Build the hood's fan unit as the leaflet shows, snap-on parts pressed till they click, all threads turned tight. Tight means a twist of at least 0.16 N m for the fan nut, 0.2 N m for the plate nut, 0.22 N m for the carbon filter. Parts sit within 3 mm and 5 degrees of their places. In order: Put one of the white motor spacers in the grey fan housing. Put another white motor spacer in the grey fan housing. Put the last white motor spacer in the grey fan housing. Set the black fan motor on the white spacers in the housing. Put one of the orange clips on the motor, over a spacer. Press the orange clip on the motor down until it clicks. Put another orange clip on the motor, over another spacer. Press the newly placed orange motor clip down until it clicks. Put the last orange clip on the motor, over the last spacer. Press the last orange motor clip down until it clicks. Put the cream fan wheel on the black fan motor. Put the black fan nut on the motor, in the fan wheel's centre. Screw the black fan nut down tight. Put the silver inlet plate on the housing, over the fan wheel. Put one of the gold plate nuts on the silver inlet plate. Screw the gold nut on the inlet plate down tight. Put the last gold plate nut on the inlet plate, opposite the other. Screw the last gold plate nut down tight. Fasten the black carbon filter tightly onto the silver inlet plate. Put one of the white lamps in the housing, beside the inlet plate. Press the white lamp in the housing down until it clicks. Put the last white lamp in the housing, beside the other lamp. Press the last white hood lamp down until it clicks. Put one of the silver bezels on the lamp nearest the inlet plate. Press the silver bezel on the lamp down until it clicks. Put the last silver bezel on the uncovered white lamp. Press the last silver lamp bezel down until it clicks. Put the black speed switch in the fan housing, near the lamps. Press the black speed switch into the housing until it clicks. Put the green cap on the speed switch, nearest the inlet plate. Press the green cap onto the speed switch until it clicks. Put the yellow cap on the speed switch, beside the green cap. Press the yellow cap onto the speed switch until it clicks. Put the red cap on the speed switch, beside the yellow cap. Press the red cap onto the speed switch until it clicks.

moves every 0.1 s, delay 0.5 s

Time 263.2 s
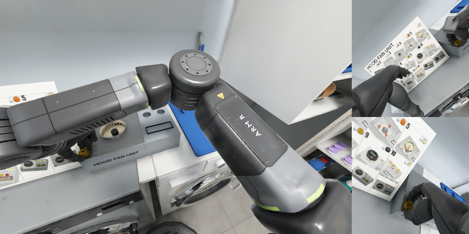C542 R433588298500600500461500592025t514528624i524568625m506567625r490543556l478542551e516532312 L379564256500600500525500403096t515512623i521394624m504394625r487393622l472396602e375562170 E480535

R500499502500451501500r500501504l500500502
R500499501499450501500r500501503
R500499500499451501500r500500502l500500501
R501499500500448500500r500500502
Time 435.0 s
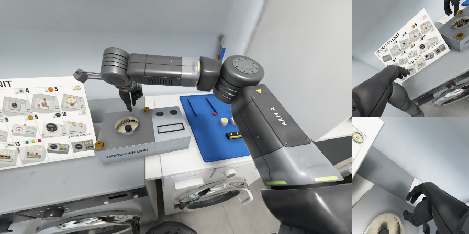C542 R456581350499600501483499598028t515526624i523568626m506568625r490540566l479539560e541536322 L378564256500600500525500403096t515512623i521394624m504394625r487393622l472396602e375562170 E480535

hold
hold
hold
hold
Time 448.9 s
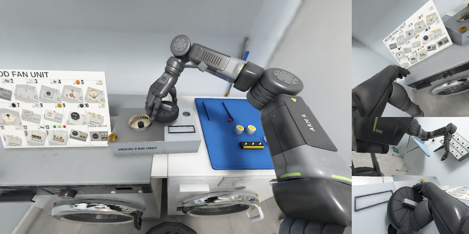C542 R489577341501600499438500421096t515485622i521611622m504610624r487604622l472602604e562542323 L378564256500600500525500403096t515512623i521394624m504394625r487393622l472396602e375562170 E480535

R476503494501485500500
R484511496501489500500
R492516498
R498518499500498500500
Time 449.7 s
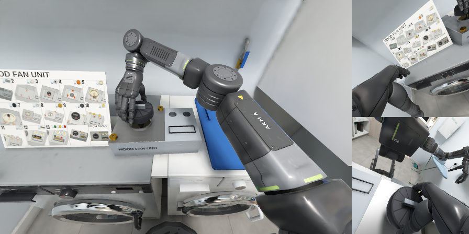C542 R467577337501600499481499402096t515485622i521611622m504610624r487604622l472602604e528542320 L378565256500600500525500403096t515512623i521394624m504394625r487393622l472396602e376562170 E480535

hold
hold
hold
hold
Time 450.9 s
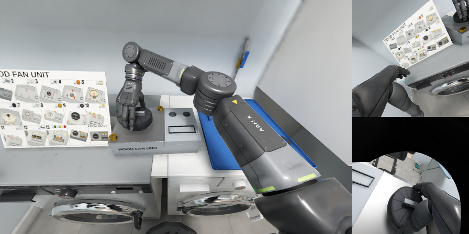C542 R466584337501600499481499402096t515485622i521611622m504610624r487604622l472602604e529546321 L378565256500600500525500403096t515512623i521394624m504394625r487393622l472396602e375562170 E480535

hold
hold
hold
hold
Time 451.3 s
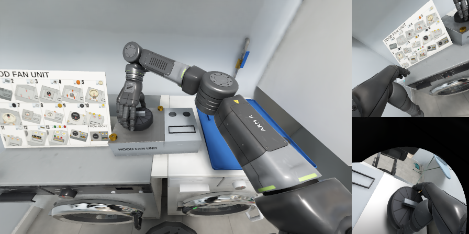C542 R467584336501600499481499402096t515485622i521611622m504609624r488604622l472602604e530546321 L378565256500600500525500403096t515512623i521394624m504394625r487393622l472396602e375562170 E480535

hold
R503498500500499500500
R505497500501499501500
R505497500501499501500
R504497500
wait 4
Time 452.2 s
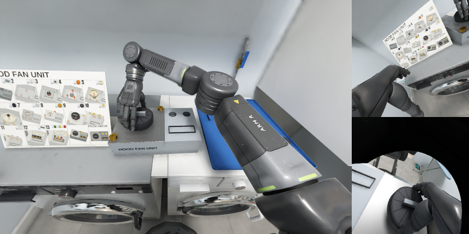C542 R468584337501600500482500402096t515485622i521611622m504609624r488604622l472602604e531545321 L378565256500600500525500403096t515512623i521394624m504394625r487393622l472396602e375562170 E480535

hold
R501499499
R501500499
R501502499
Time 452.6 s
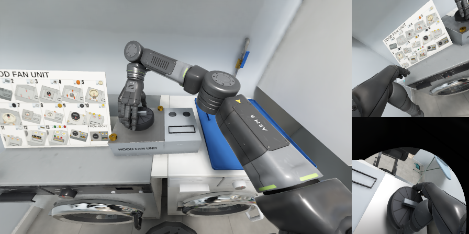C542 R468583337501600500483500402096t515485622i521611622m504609624r488604622l472602604e531545321 L378565256500600500525500403096t515512623i521394624m504394625r487393622l472396602e375562170 E480535

R501503499
R501502500
hold
R501499499
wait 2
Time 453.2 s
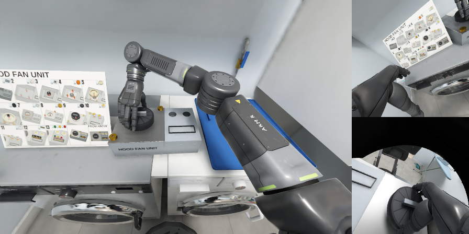C542 R468585337501600500483500402096t515485622i521611622m504609624r488604622l472602604e531546322 L378565256500600500525500403096t515512623i521394624m504394625r487393622l472396602e375562170 E480535

R502500500
R502502500
R501502499500502500500e501498500
R501501499500507500500
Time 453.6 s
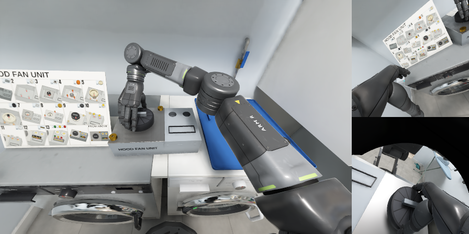C542 R467585337501600500483500402096t515485622i521611622m504609624r488604622l472602604e531546322 L378565256500600500525500403096t515512623i521394624m504394625r487393622l472396602e375562170 E480535

R501501499500524500500
R501502500499542500500e548500509
R502502500499553500500t498520503i497479505r499495501
R502501500499557500500e560491503
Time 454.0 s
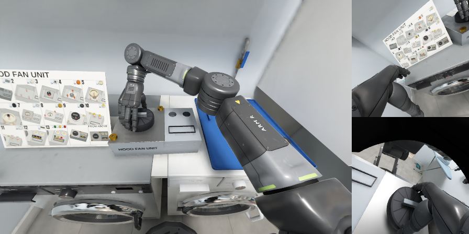C542 R468585337501600500482501402096t515484622i522610622m504609624r488604622l472602604e531546322 L378565256500600500525500403096t515512623i521394624m504394625r487393622l472396602e375562170 E480535

R501501500500558500500
R501501500500558501500e549478493
R501501499500555501500
R501501499500551501500e523460485
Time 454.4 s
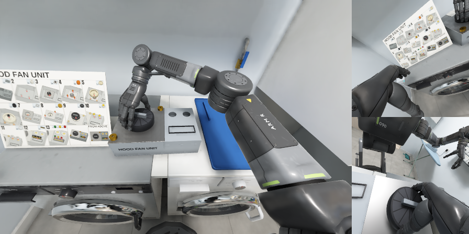C542 R467586337501600500441501419096t515484622i522610622m504609624r488604622l472602604e546545324 L378565256500600500525500403096t515512623i521394624m504394625r487393622l472396602e375562170 E480535

R501501499500547501500e509451481
R501501499500544501500
R501501499500542501500e486449476
R500500499500542501500
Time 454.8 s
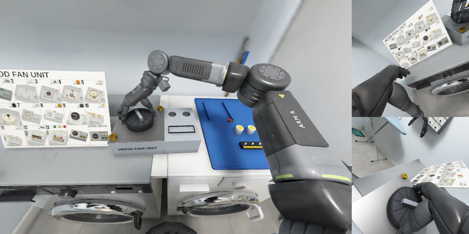C542 R467586337501600500402501482096t516484622i521610622m504609624r487603622l472602604e564537323 L378565256500600500525500403096t515512623i521394624m504394625r487393622l472396602e375562170 E480535

R501501499500542501500
R501501500500544501500e472479486
R501501500500549500500
R501501500500554500500e459493493
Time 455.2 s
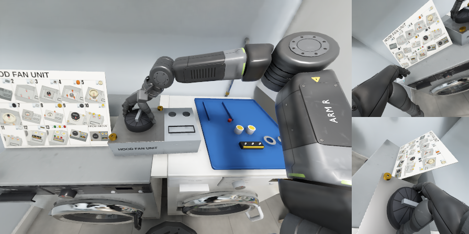C542 R468586337500600499409501542096t515484622i521610622m504609624r487603622l472602604e565518315 L378565256500600500525500403096t515512623i521394624m504394625r487393622l472396602e375562170 E480535

R500501500501556500500e458506502
R500500500501551500500t498520503i498480505m502487502r501494501e466522513
R501500500501538500500e475526515
R501500500500525500500
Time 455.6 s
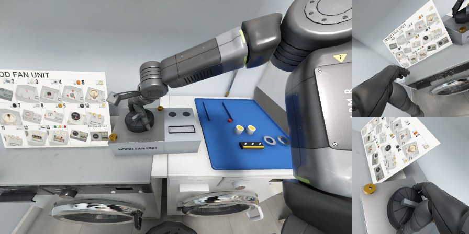C542 R468586337499600498448501585096t515485622i521610622m504609624r487604622l472602604e554507308 L378564256500600500525500403096t515512623i521394624m504394625r487393622l472396602e375562170 E480535

R501500500501518500500e484510503
R502500500501515499500
Rt503520503m500486502r500493502
R502500500500505499500
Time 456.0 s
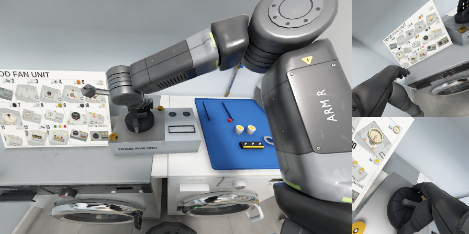C542 R468587337499600500509501600096t512485622i522610622m505609624r488604622l472602604e542512310 L378565256500600500525500403096t515512623i521394624m504394625r487393622l472396602e375562170 E480535

R503500500500503500500t510520504i494480505m498485502r499491502
Rt511520504r499492502
Rt512520504
hold
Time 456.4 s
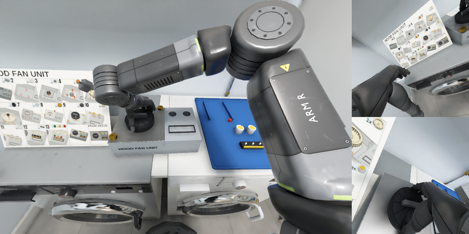C542 R468586337499600500526500596096t507485621i524610622m506610624r489606622l472602604e538514311 L378564256500600500525500403096t515512623i521394624m504394625r487393622l472396602e375562170 E480535

Rt512517504i495483504m498488502r499493502
Rt504507502i497493502m499495501r500497501
Rt499500500i500501500m500501500r500501500
R502500500t499499499i500501499m501501499r500501499l500501499
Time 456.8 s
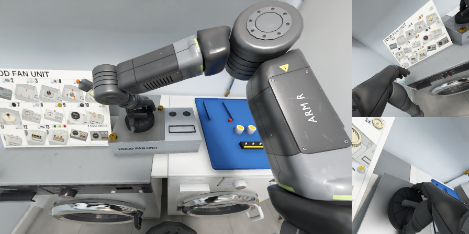C542 R468586337499600500526500597096t509485621i523610622m506610624r488606622l472602604e538514311 L378564256500600500525500403096t515512623i521394624m504394625r487393622l472396602e375562170 E480535

Rt500499500i500501499m500502499r500502499l500502499
Rt500499500i500501499m500503498r500503498
Rt501498499i500507496m500505497r500505497l500506496
Rt504491495i498512491m499508494r500510494l500510493
Rt506492494i497513488m499508494r500510494
Rt504496497i498506493m499503497r500506496
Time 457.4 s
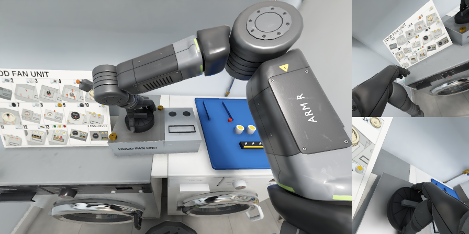C542 R468586337499600500528500596096t508482620i524612622m506611624r488606622l472601604e537514311 L378564256500600500525500403096t515512623i521394624m504394625r487393622l472396602e375562170 E480535

Rt507500500i499499500m499499500l499505496
Rt501502501i500495504
Rt503501500i500495504
Rt498501500l500501499
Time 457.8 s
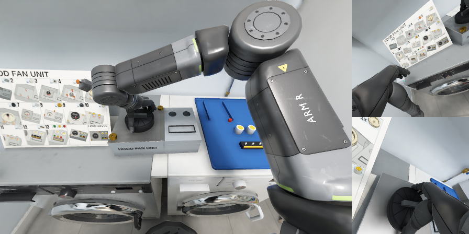C542 R468587337499600500529500596096t511476617i523620617m505618619r488615617l473608599e537514311 L378564256500600500525500403096t515512623i521394624m504394625r487393622l472396602e375562170 E480535

Rt499501500
Ri500499501
hold
hold
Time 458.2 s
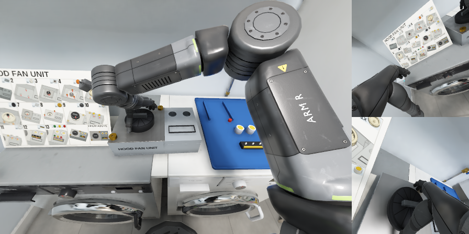C542 R468587337499600500529500596096t516475616i521620615m504618618r488618614l472615595e537514311 L378564256500600500525500403096t515512623i521394624m504394625r487393622l472396602e375562170 E480535

R501495500500495500500
R501490500500490500500
R501483500500485500500
R502480499500482500500
R501478499500480501500
R501479500500479500500e522494499
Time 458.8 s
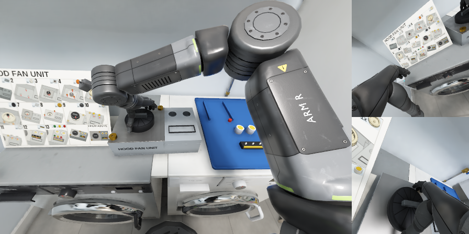C542 R468587337499600500529500596096t515476616i521618617m504618618r488618614l472614595e537514311 L378564256500600500525500403096t515512623i521394624m504394625r487393622l472396602e375562170 E480535

R501482500500482500500
R501487500500487500500
R501493499500493501500
hold
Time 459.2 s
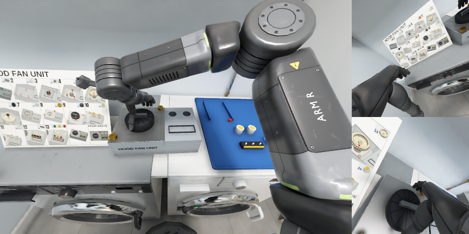C542 R468581337499600500509500600096t515476616i521618617m504618618r488618614l472614595e545513311 L378564256500600500525500403096t515512623i521394624m504394625r487393622l472396602e375562170 E480535

hold
hold
hold
hold
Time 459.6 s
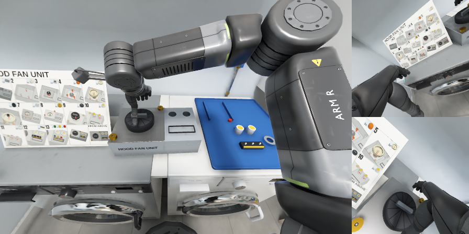C542 R468575337499600500487500599096t515476616i521618617m504618618r488618614l472614595e550512311 L378564256500600500525500403096t515512623i521394624m504394625r487393622l472396602e375562170 E480535

R502499501
hold
hold
R501500500
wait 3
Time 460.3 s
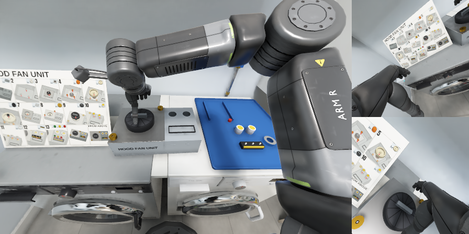C542 R468574337499600500486500599096t515476616i521618617m504618618r488618614l472614595e551512311 L378564256500600500525500403096t515512623i521394624m504394625r487393622l472396602e375562170 E480535

Rt500502502i501497503m501498502r499492503l500501499
Rt503506504i502493505m501494504r499458502l501480510
Rt501510506i502490506m502491506r501429478l504444505
Rt502509505i502491504m502491505r503439456l507429477
Rt498506503r502468457l505452455
Ri500498501r501493476
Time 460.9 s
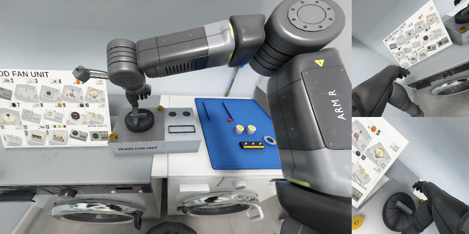C542 R468575337499600500486500599096t515476617i521617618m504618618r488616615l472614595e551512311 L378564256500600500525500403096t515512623i521394624m504394625r487393622l472396602e375562170 E480535

Rm500499501r501499490l500499485
Rr500500495l501500498
R502496500r500500498l501500498
R502490500r500500498
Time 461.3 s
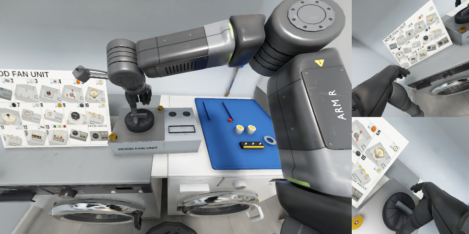C542 R468575337499600500486500599096t516486623i524606624m506608625r489542577l478540577e551512311 L378564256500600500525500403096t515512623i521394624m504394625r487393622l472396602e375562170 E480535

R507488500500501500500t500505502i500494502m500494500l500500498
R515492501500502500500t500511502i500489502m500488500
R527499502500504500500t500511501i500488501m500489500
R539505504500506500500t500511500i500491499m500489500e529498498
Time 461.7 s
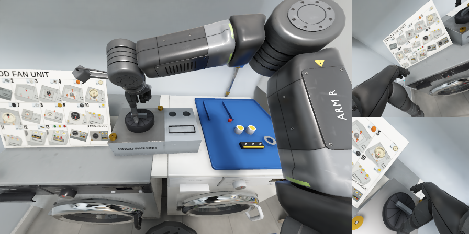C542 R468575337499600500486500599096t515487623i524606624m506607625r490540567l479539562e551512311 L378564256500600500525500403096t515512623i521394624m504394625r487393622l472396602e375562170 E480535

R551509505500508500500t500510500i500492499m500488500
R558510505500509500500t500511500i500490500m500488500
R561512505500510499500t500512500i500488500m500488500
R562511505500510499500t500510500i500490500m500495500e548509491
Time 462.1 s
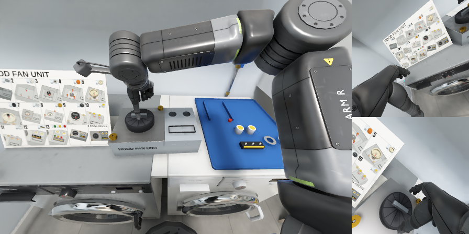C542 R473572337499600500488500599083t515497625i523595626m506596625r490540566l479539560e555511311 L378564256500600500525500403096t515512623i521394624m504394625r487393622l472396602e375562170 E480535

R562512505500510499500t500503500i500495500m500495500e549510488
R562512505500510500500t500502500i500497500e550514486
R562511506500510500500l500500499e550519485
R562512506500509499500t501512498i500493499m500494498r500500498l500501498
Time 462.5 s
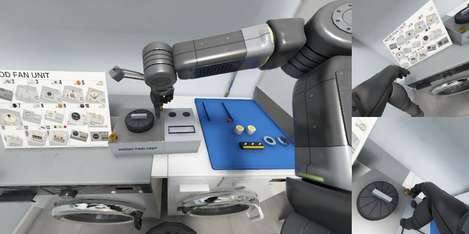C542 R493576340499600500500500600057t515511625i523582626m506581626r490540566l479539560e572513310 L378565256500600500525500403096t515512623i521394624m504394625r487393622l472396602e375562170 E480535

R562512506500509499500t500502500i500499500m500499500r500500501l500500499e549533483
R562512506500510499500i500502500m500501500r500500501e549537480
R562512506500510500500l500500501e546540476
R562512506499510499500e542543474
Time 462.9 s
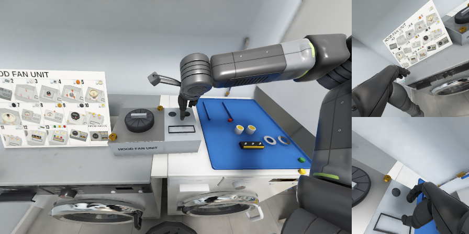C542 R517581341499600500513500599046t515515625i523576625m506577626r490540566l479539560e592518304 L378564256500600500525500403096t515512623i521394624m504394625r487393622l472396602e375562170 E480535

R562512506500510499500
R562512506500510499500
R561512506500510499500
R559511505500509499500
